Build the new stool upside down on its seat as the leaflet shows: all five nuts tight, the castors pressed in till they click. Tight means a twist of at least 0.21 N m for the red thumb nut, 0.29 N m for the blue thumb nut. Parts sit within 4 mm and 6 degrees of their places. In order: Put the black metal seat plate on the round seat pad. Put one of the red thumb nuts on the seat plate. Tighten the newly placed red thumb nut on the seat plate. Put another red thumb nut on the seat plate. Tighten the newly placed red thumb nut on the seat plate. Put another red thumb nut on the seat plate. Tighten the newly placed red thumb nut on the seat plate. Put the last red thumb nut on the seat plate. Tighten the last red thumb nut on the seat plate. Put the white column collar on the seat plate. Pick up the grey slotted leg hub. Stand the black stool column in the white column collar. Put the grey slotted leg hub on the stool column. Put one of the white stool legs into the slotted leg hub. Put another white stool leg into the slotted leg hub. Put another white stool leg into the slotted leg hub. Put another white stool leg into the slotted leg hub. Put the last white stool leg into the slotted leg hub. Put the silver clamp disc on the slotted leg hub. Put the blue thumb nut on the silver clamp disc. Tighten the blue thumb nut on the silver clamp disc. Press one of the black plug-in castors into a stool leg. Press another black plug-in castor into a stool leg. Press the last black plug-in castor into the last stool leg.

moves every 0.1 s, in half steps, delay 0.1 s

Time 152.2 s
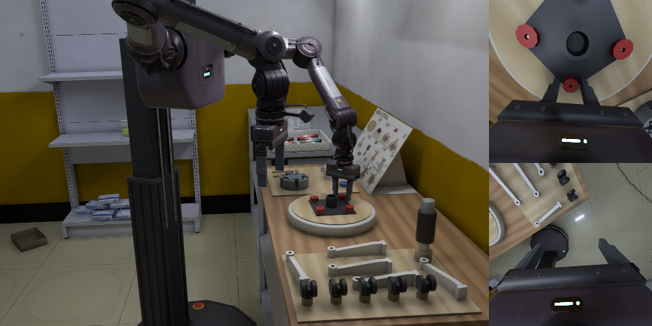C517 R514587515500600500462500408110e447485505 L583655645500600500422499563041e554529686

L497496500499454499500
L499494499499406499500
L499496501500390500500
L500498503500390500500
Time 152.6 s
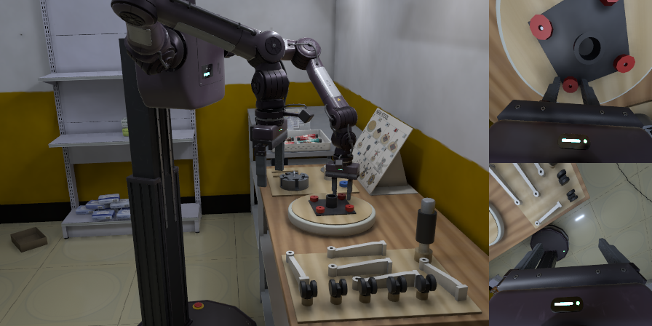C517 R514587515500600500462500408110e447485505 L583655645500600500405500532041e553531688

L499500501500390500500
L499500501500390500500
L499498501500390500500
L499498501500390500500
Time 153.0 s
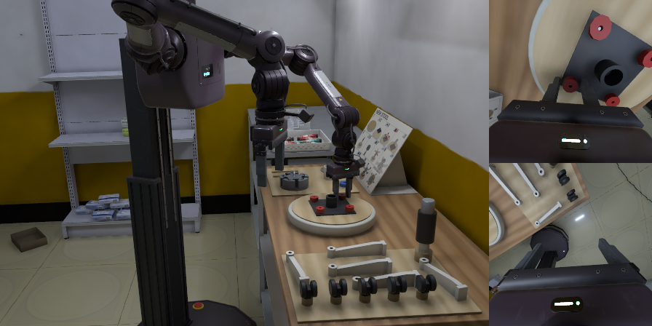C517 R514587515500600500462500408110e447485505 L583655645500600500413500451041e551537692

L497500500500390500500
L499500501501390499500
L499498501501390499500
L499498501500390500500
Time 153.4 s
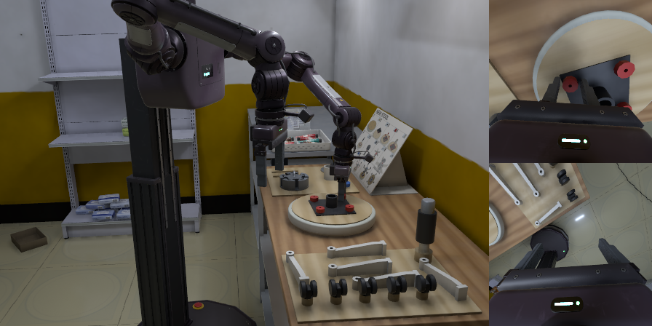C517 R514587515500600500462500408110e447485505 L583655645500600500479500402041e548543695

L499498501500390500500e492518500
L497498500500390500500
L497500500500390500500
L497500503500390500500
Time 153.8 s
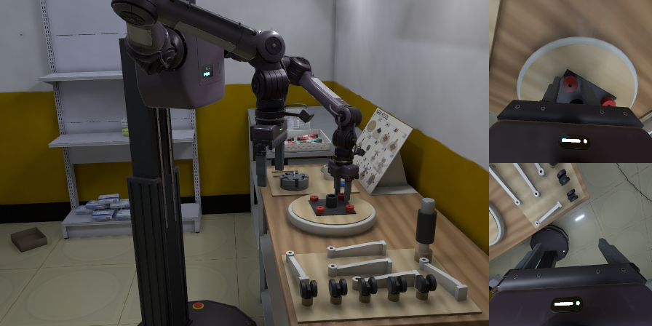C517 R514587515500600500462500408110e447485505 L583655645500600500560500420041e546547697

L499498501500390500500
L497498500500390500500
L497500500500392500500
L499500501500392500500e491516494
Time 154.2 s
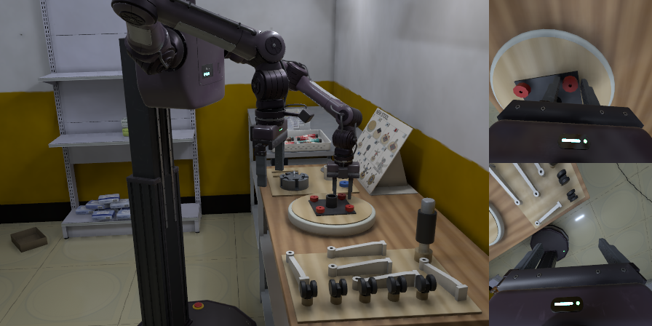C517 R514587515500600500462500408110e447485505 L583655645500600500600500492041e543552698

L500498500500390500500
L499498499500390500500
L496500501500390500500
L497498503500390500500
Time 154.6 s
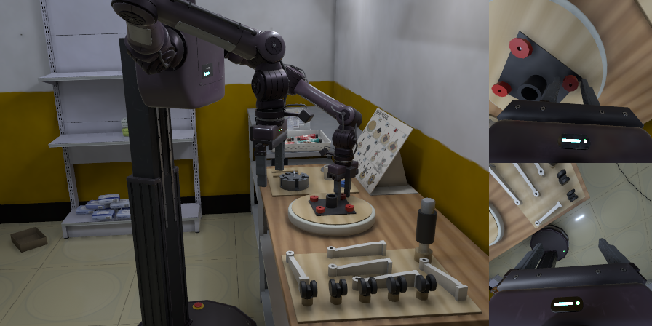C517 R514587515500600500462500408110e447485505 L583655645500600500573501569041e540556699

L499498501500390500500
L499498501500398500460
L499500501500436500500
hold
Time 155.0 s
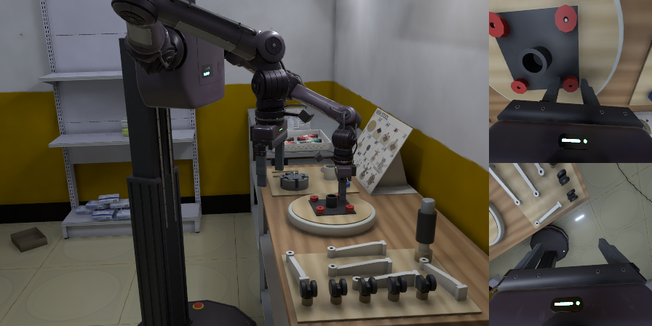C517 R514587515500600500462500408110e447485505 L583655645500600500499500600041e536561699

hold
hold
hold
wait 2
L497498500500546500500e514486497
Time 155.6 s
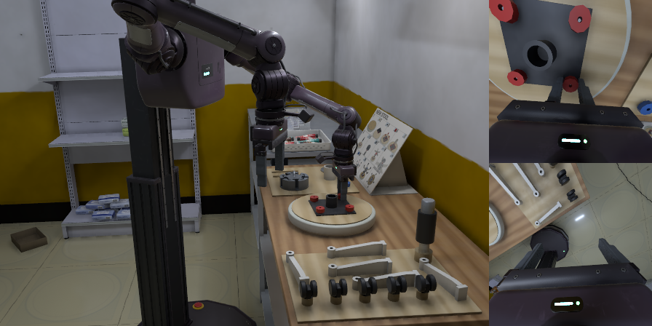C517 R514587515500600500462500408110e447485505 L583655645500600500490500599029e536562698

L497498500500594500500
L497498500500610500500
L497498500500610500500
L497498500499610499500
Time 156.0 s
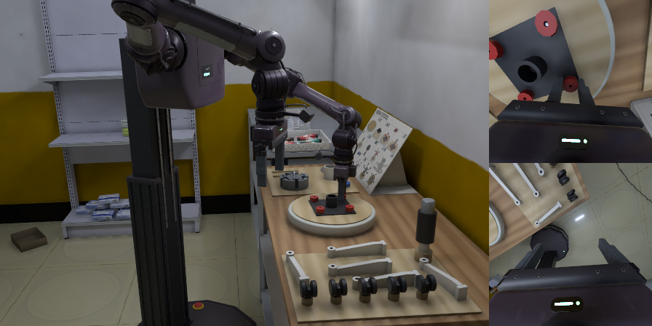C517 R514587515500600500462500408110e447485505 L583655645500600500545500590029e539558699

L499498501499610499500
L499498501500610500500
L499498501500610500500e517474491
L499498501500610500500
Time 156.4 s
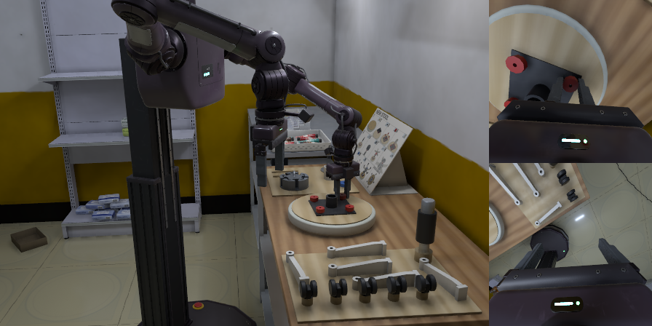C517 R514587515500600500462500408110e447485505 L583655645500600500597500526029e542554699

L499498501500610500500
L499498501499610499500
L499498501500610500500
L499498501500610500500
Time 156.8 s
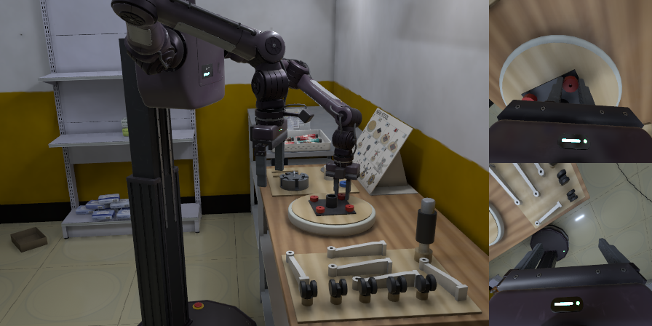C517 R514587515500600500462500408110e447485505 L583655645500600500584500445029e545549698

L500498500499610499500
L500498500500610500500
L500498500500610500500e514474483
L500498500499610499500
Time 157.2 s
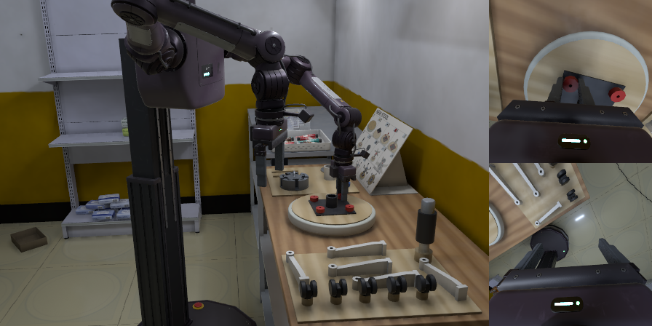C517 R514587515500600500462500408110e447485505 L583655645499600501514501401029e547545696

L500498500500610500500
L500498500500610500500
L500498500499610499500
L500498500500610500500
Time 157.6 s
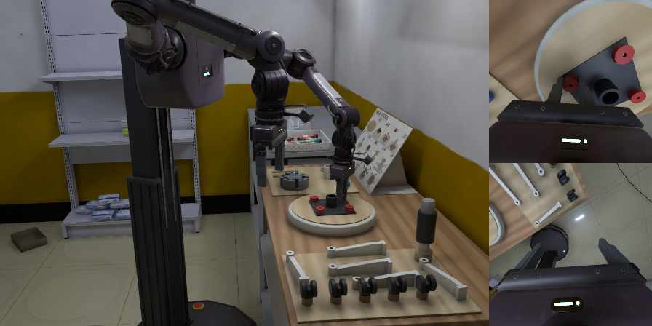C517 R514587515500600500462500408110e447485505 L583655645500600501436500423029e550539693

L499498499500610500500
L499498499499610501500
L499498499499610501500e511472475
L499498499499610501500
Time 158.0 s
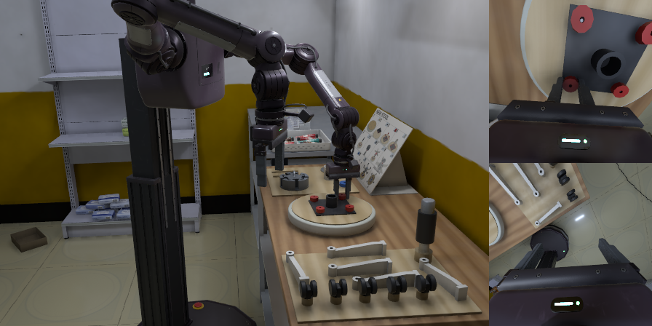C517 R514587515500600500462500408110e447485505 L583655645500600501400500497029e552534690

L499498499500604500512
L497498500500564500500
hold
L497498500500502500500
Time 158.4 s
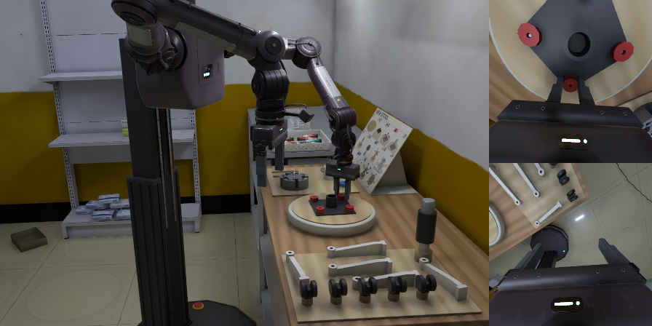C517 R514587515500600500462500408110e447485505 L583655645501600500422500562029e554529686

L499498501
hold
hold
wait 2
L499500501499454501500
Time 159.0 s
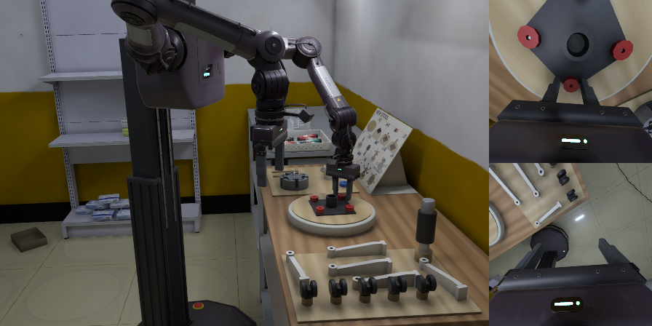C517 R514587515500600500462500408110e447485505 L583655645501600500422500563041e554529686

L497500503499406501500
L496500504500390500500
L497498503500390500500
L499498501500390500500
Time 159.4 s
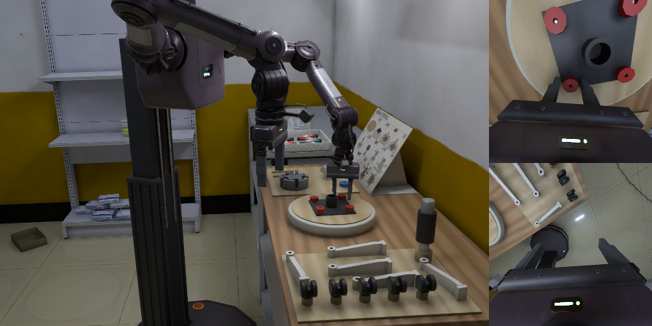C517 R514587515500600500462500408110e447485505 L583655645500600500401500512041e553533690

L499498501500390500500
L499500501500390500500
L499500501500390500500
L497498500500390500500
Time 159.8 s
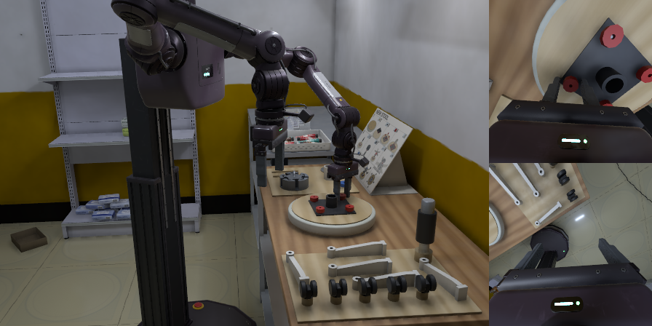C517 R514587515500600500462500408110e447485505 L583655645500600500426500433041e550539694

L499498501501390499500e492516503
L499500501501392499500
L500498500500392500500
L497498503500390500500
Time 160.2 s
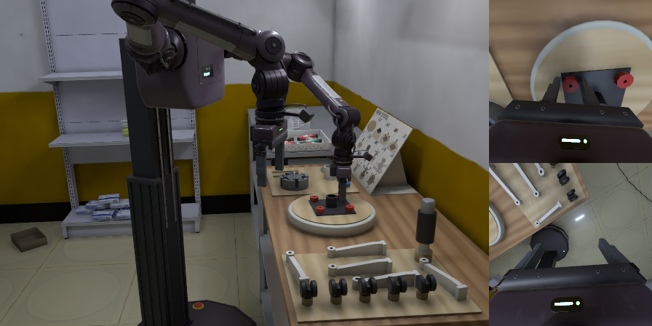C517 R514587515500600500462500408110e447485505 L583655645500600500500500400041e548543696

L499498501500390500500
L497500500500390500500
L497500500500390500500
L497500500500390500500
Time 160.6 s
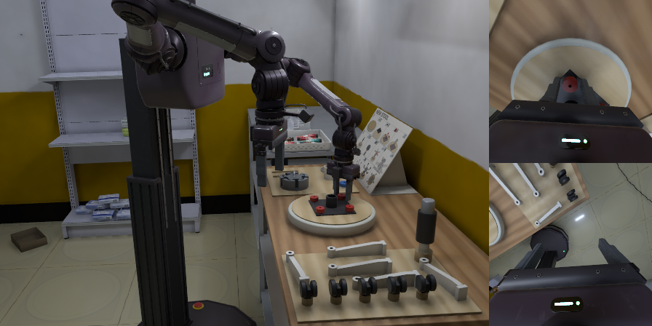C517 R514587515500600500462500408110e447485505 L583655645500600500575500434041e545549697

L499498501500390500500
L499498501500390500500e492516497
L497498500500390500500
L497498500500390500500
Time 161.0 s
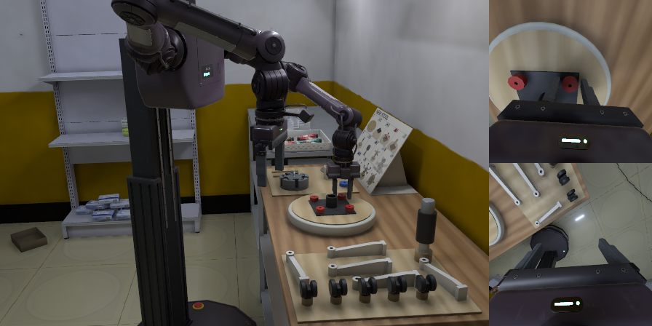C517 R514587515500600500462500408110e447485505 L583655645500600500599500512041e542553698

L499500501500390500500
L499500501500390500500
L499498501500390500500
L499498501500390500500
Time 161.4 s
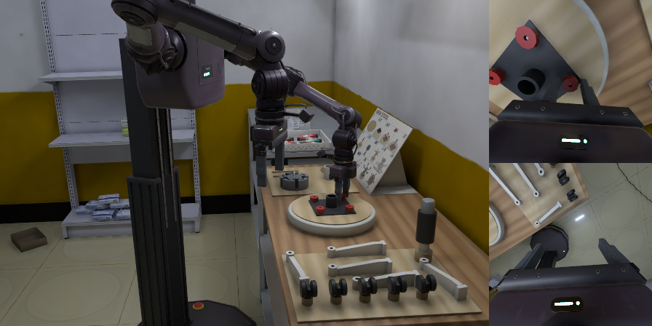C517 R514587515500600500462500408110e447485505 L583655645500600500557500583041e539558699

L497498500500398500460e490514493
L496500501500438500500
L499498501500478500500
hold
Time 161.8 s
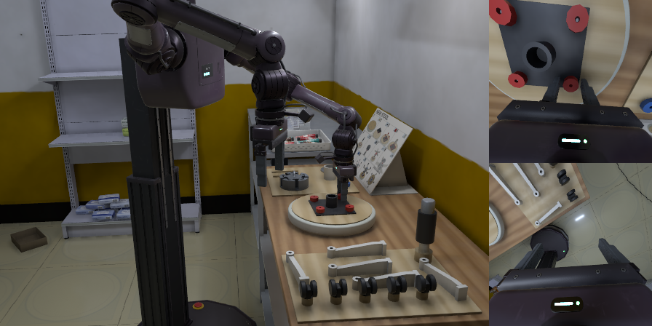C517 R514587515500600500462500408110e447485505 L583655645500600500491500600041e537561698

L499498501
hold
hold
hold
L499500501500548500500
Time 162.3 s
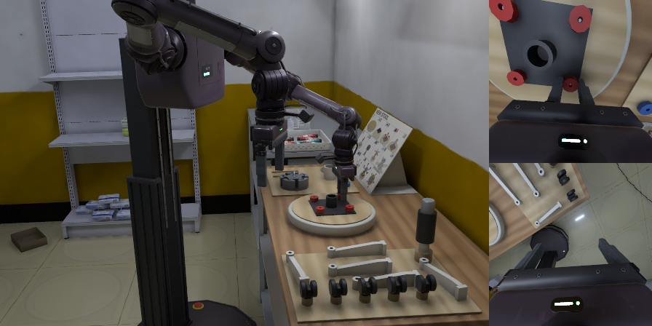C517 R514587515500600500462500408110e447485505 L583655645500600500489500599028e537561698

L499500501499596499500
L499500501499608499500
L499500501500608500500
L499500501500610500500
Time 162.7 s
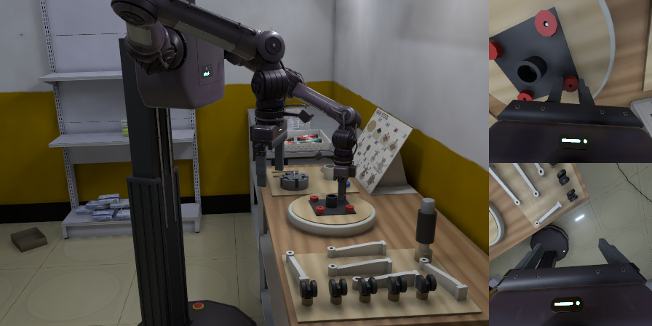C517 R514587515500600500462500408110e447485505 L583655645500600500544500590028e539558698

L499500501500610500500
L499500501500610500500e518476493
L499500501500610500500
L499500501500610500500
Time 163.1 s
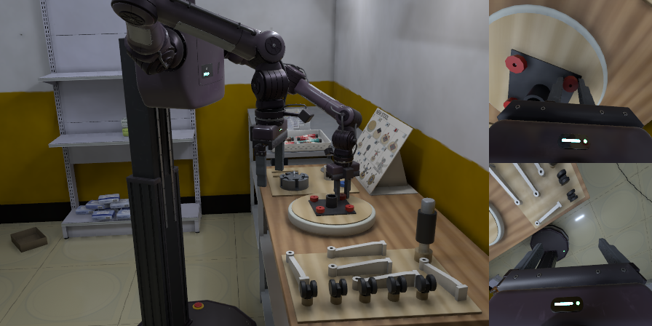C517 R514587515500600500462500408110e447485505 L583655645500600500596500527028e542554698

L499500501500612500500
L499500501500612500500
L499500501500610500500
L499500501500610500500
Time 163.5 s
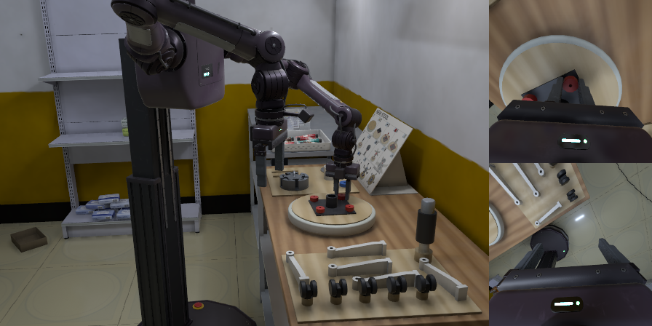C517 R514587515500600500462500408110e447485505 L583655645500600500583500445028e545549698

L499500501500610500500e516476484
L499500501500610500500
L499500501500610500500
L499500501500610500500
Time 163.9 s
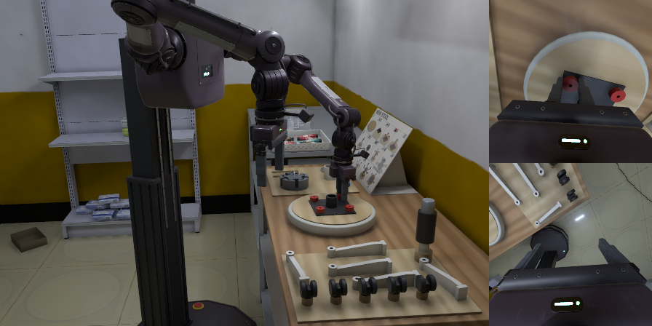C517 R514587515500600500462500408110e447485505 L583655645500600500514500401028e547544696

L499500501500610500500
L499500501500610500500
L499500501500610500500
L499500501500610500500
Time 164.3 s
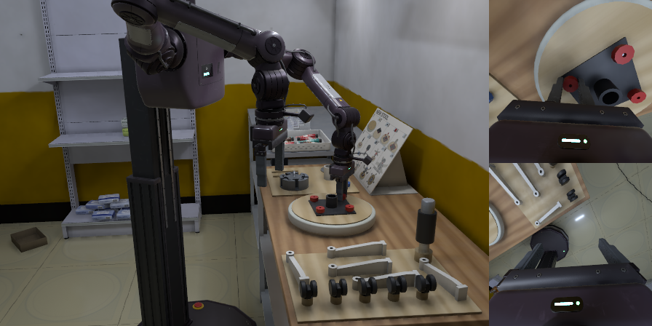C517 R514587515500600500462500408110e447485505 L583655645500600500435500424028e550540694

L499500501500610500500e513474476
L499500501500610500500
L499500501500610500500
L499500501500610500500
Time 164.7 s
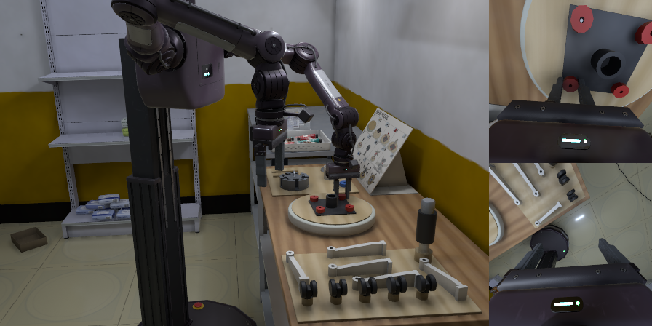C517 R514587515500600500462500408110e447485505 L583655645500600500400500498028e552534690

L499500501500602500512
L499500501500564500500
L499500501500522500500
hold
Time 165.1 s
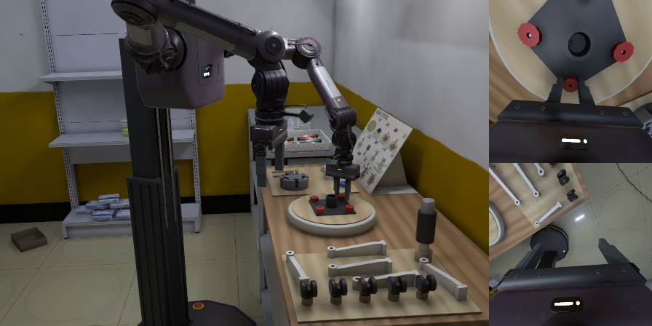C517 R514587515500600500462500408110e447485505 L583655645500600500422500562028e554529687

hold
hold
hold
hold
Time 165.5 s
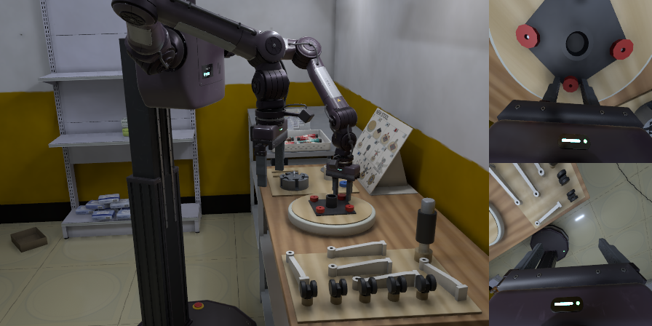C517 R514587515500600500462500408110e447485505 L583655645500600500422500563040e554529686

L497498500500454500500
L497498500500406500500
L500498503500390500500
L500498503500390500500
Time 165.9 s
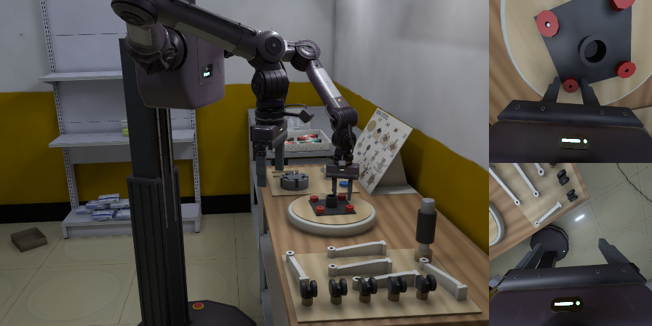C517 R514587515500600500462500408110e447485505 L583655645500600500402500522040e553532689

L497500503500390500500
L499500501500390500500
L499498501500390500500
L499498501500390500500e494522500
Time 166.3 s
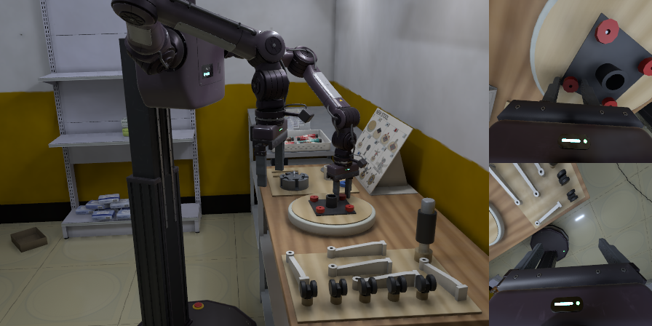C517 R514587515500600500462500408110e447485505 L583655645500600500419500442040e551538693

L497500500500390500500
L497498500500390500500
L497498503500390500500
L499498501500390500500
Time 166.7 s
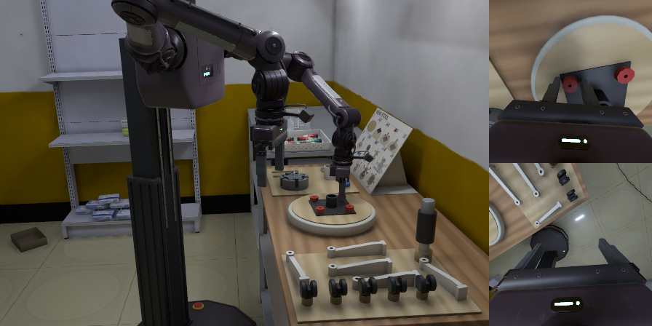C517 R514587515500600500462500408110e447485505 L583655645500600500490500401040e548542695

L499500501500390500500
L499500501500392500500
L499498501501392501500
L497498500500390500500
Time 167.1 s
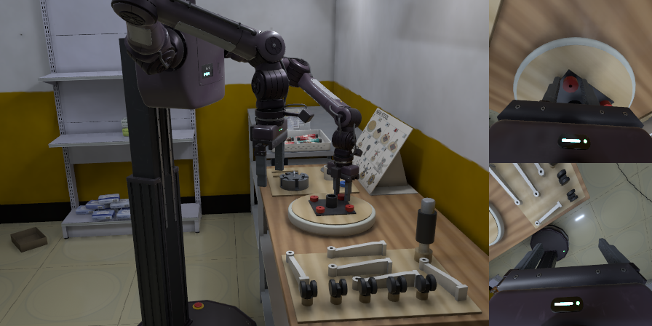C517 R514587515500600500462500408110e447485505 L583655645500600500567500426040e545548697

L497500500500390500500e492518497
L499500501500390500500
L497498500500390500500
L497498500500390500500
